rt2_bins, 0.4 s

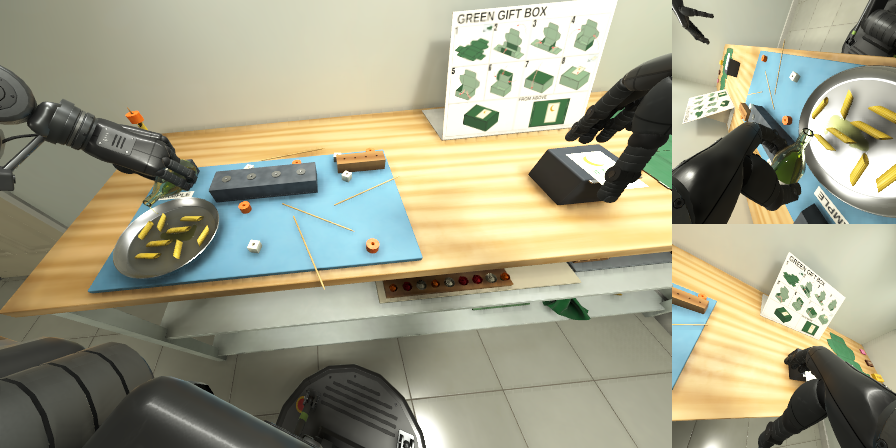R 470 -178 214, 0 0 -100, 100 0 0, 96, tips 15 -12 123, 21 106 124, 4 106 125, -13 107 122, -28 104 102. L 370 487 102, 38 24 -89, -21 96 17, 41, tips 16 -17 124, 24 -72 125, 6 -74 125, -10 -43 56, -22 -42 51. Base. Head 20 43. Camera 151 30 396, 57 25 -79, 34 -94 -6

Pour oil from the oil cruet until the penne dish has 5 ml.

0 128 128 128 128 128 128 0 128 128 128 128 128 128 128 128 128 128 128 128 128 128 128 129 124 127 123 156 129 186 128 128 128 128 128 128 128 128 128 128 128 128 128 128 128 128 128 128 128 128
